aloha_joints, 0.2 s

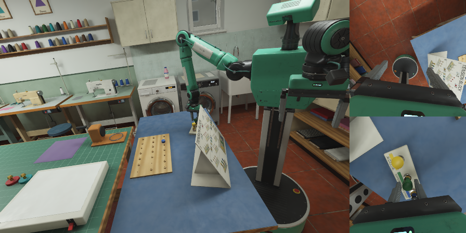R joints 6 124 -88 136 -144 14 -126, 102 -541 903, 0 0 -100, 3 -100 0, 36. L joints 112 20 -93 83 -70 97 -117, 610 50 1253, 0 0 -100, 0 -100 0, 110. Torso joints 709. Base. Camera 1142 -34 1511, -75 -50 -44, -50 86 -12
[1.956, 0.356, -1.628, 1.448, -1.222, 1.691, -2.039, 1.00, 0.110, 2.166, -1.529, 2.365, -2.511, 0.248, -2.196, 0.33, 0.709, 0.000, 0.000, 0.000]

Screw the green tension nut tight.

[1.956, 0.356, -1.628, 1.449, -1.222, 1.691, -2.038, 1.00, 0.118, 2.166, -1.536, 2.365, -2.514, 0.247, -2.193, 0.33, 0.709, 0.000, 0.000, 0.000]
